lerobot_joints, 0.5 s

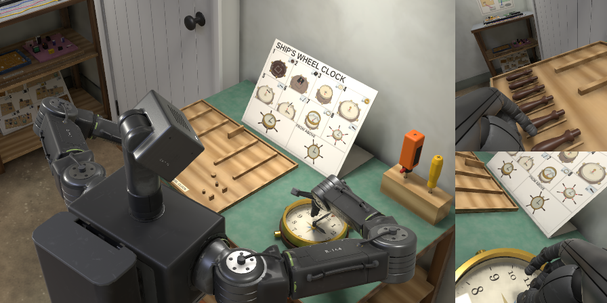R joints 89 43 -106 102 60 -41 60, 560 -96 874, -6 20 -98, 95 31 0, 8, tips 13 35 105, 20 70 105, 5 43 106, -8 34 55, -18 33 50. L joints 89 67 -118 111 31 -73 152, 525 391 843, 46 -10 -88, -21 -98 0, 12, tips 13 -22 104, 13 -56 105, 5 -37 62, -9 -33 55, -18 -33 50. Torso joints 685. Base. Camera -530 -652 2054, 61 48 -63, 61 -79 -1
{"right_j1.pos": 88.6, "right_j2.pos": 42.7, "right_j3.pos": -106.2, "right_j4.pos": 101.6, "right_j5.pos": 59.9, "right_j6.pos": -40.6, "right_j7.pos": 60.3, "right_grip.pos": 10, "right_thumb_x.pos": 12.9, "right_thumb_y.pos": 35.3, "right_thumb_z.pos": 105.1, "right_index_x.pos": 19.8, "right_index_y.pos": 69.9, "right_index_z.pos": 105.2, "right_middle_x.pos": 5.5, "right_middle_y.pos": 42.7, "right_middle_z.pos": 105.6, "right_ring_x.pos": -8.3, "right_ring_y.pos": 33.6, "right_ring_z.pos": 55.2, "right_little_x.pos": -18.2, "right_little_y.pos": 32.9, "right_little_z.pos": 49.8, "left_j1.pos": 89.2, "left_j2.pos": 67.2, "left_j3.pos": -117.8, "left_j4.pos": 110.9, "left_j5.pos": 31.1, "left_j6.pos": -73.2, "left_j7.pos": 152.5, "left_grip.pos": 15, "left_thumb_x.pos": 12.7, "left_thumb_y.pos": -21.6, "left_thumb_z.pos": 104.1, "left_index_x.pos": 12.9, "left_index_y.pos": -56.4, "left_index_z.pos": 105.0, "left_middle_x.pos": 5.2, "left_middle_y.pos": -36.6, "left_middle_z.pos": 62.3, "left_ring_x.pos": -8.8, "left_ring_y.pos": -33.3, "left_ring_z.pos": 55.4, "left_little_x.pos": -18.2, "left_little_y.pos": -32.9, "left_little_z.pos": 50.1, "t1.pos": 685.2, "forward.pos": 0.0, "left.pos": 0.0, "turn_left.pos": 0.0}

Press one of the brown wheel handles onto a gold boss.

{"right_j1.pos": 88.4, "right_j2.pos": 42.7, "right_j3.pos": -106.2, "right_j4.pos": 101.6, "right_j5.pos": 59.7, "right_j6.pos": -40.6, "right_j7.pos": 60.5, "right_grip.pos": 2, "right_thumb_x.pos": 12.2, "right_thumb_y.pos": 36.5, "right_thumb_z.pos": 104.7, "right_index_x.pos": 19.8, "right_index_y.pos": 60.1, "right_index_z.pos": 105.2, "right_middle_x.pos": 5.2, "right_middle_y.pos": 41.4, "right_middle_z.pos": 105.7, "right_ring_x.pos": -8.3, "right_ring_y.pos": 33.8, "right_ring_z.pos": 54.9, "right_little_x.pos": -17.7, "right_little_y.pos": 32.9, "right_little_z.pos": 49.4, "left_j1.pos": 87.6, "left_j2.pos": 65.5, "left_j3.pos": -120.3, "left_j4.pos": 107.6, "left_j5.pos": 29.2, "left_j6.pos": -70.0, "left_j7.pos": 155.1, "left_grip.pos": 15, "left_thumb_x.pos": 12.7, "left_thumb_y.pos": -21.5, "left_thumb_z.pos": 104.1, "left_index_x.pos": 12.8, "left_index_y.pos": -56.8, "left_index_z.pos": 105.1, "left_middle_x.pos": 5.2, "left_middle_y.pos": -37.3, "left_middle_z.pos": 62.2, "left_ring_x.pos": -8.9, "left_ring_y.pos": -33.4, "left_ring_z.pos": 55.5, "left_little_x.pos": -17.0, "left_little_y.pos": -32.9, "left_little_z.pos": 50.0, "t1.pos": 686.5, "forward.pos": 0.0, "left.pos": 0.0, "turn_left.pos": 0.0}
